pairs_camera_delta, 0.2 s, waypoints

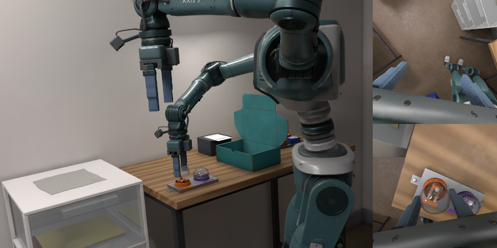R -19 167 1445, 8 98 20, 33 -21 92, 58. L -54 -50 887, 8 98 19, 20 -20 96, 110. Base. Camera 501, -8 -98 -19

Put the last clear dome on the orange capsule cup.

R: position x=+2 y=+13 z=+2 rotation rx=+0.1 ry=-0.1 rz=+0.4 grip=-5 | L: position x=+0 y=+0 z=+0 | base forward=+0 left=+0 turn_left=+0.0
